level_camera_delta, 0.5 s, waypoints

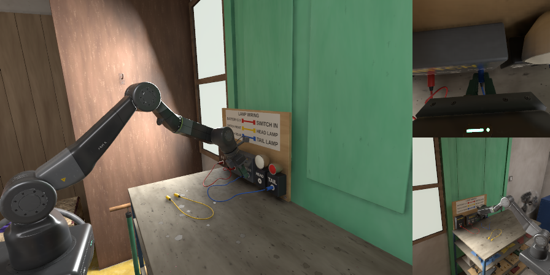R 154 383 973, 42 88 20, 42 0 -91, 13. Base. Camera 450, -1 20 98, 100 7 0

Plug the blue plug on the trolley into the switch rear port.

R498499499500500500518 B500500500
